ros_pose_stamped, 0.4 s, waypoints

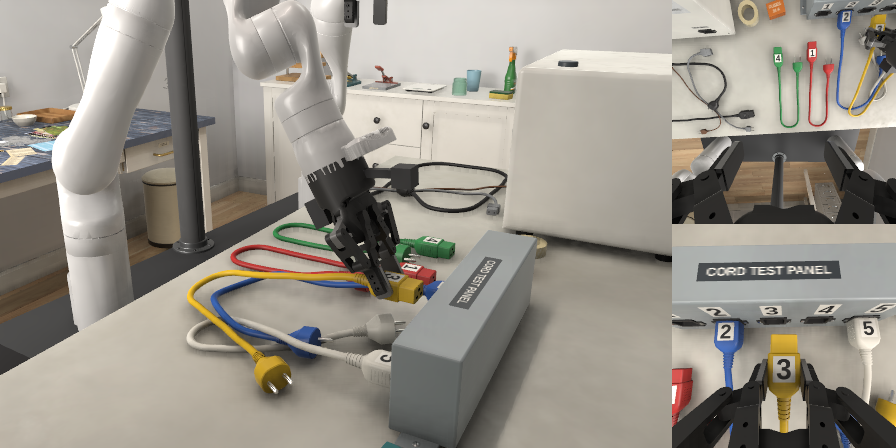R 554 -297 91, 50 2 -87, 4 -100 0, 33. L 375 -29 376, 0 0 -100, 0 -100 0, 85. Camera 868 -933 414, -48 80 -34, 86 52 1
right_pose: {position: {x: 0.5537, y: -0.2969, z: 0.0913}, orientation: {x: -0.966, y: -0.020, z: -0.259, w: 0.003}}
right_gripper: {position: 0.0328}
left_pose: {position: {x: 0.3748, y: -0.0291, z: 0.3761}, orientation: {x: -1.000, y: 0.000, z: 0.000, w: 0.000}}
left_gripper: {position: 0.0854}

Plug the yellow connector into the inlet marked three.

right_pose: {position: {x: 0.5674, y: -0.2756, z: 0.0557}, orientation: {x: -0.965, y: -0.032, z: -0.259, w: 0.007}}
right_gripper: {position: 0.0009}
left_pose: {position: {x: 0.3750, y: -0.0293, z: 0.3760}, orientation: {x: -1.000, y: 0.000, z: 0.000, w: 0.000}}
